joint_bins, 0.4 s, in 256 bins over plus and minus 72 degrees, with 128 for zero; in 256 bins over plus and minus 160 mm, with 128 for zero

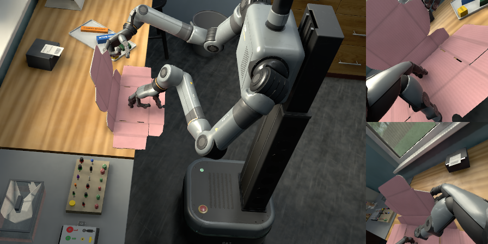R joints 17 21 10 89 73 -77 31, 604 -207 903, -14 92 -35, 95 4 -30, 52, tips 17 1 123, 28 94 125, 6 44 75, -13 40 67. L joints 28 19 -67 102 2 -83 71, 463 -56 783, -8 2 -100, -99 9 8, 96, tips 17 11 122, 29 -106 124, 6 -108 124, -12 -32 90. Torso joints 657. Base. Camera 446 1205 2095, -8 -67 -74, -99 -1 11

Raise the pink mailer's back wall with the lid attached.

105 131 128 162 127 123 115 131 128 128 128 128 127 128 128 128 128 128 128 128 128 128 128 128 128 128 128 255 128 128 128 128 128 128 128 129 129 128 128 128 128 128 128 128
